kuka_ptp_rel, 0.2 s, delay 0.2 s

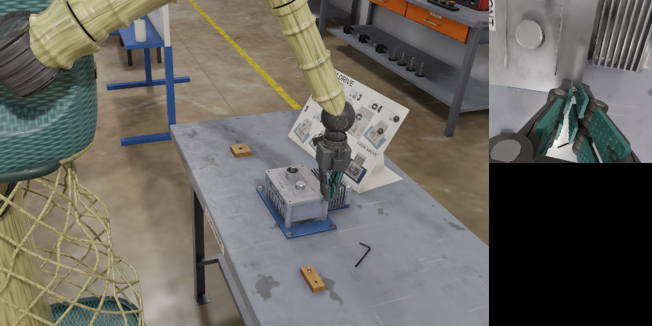R joints 120 -2 -6 93 13 -27 80, 791 -259 979, 1 0 -100, 100 -6 1, 8. Torso joints 845. Base. Camera 260 -1306 1757, 22 83 -52, 97 -25 3

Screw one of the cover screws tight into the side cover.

PTP_REL {A1 -0.54, A2 -3.86, A3 -3.74, A4 0.63, A5 10.64, A6 -1.83, A7 16.74}
GRIP(0.2)
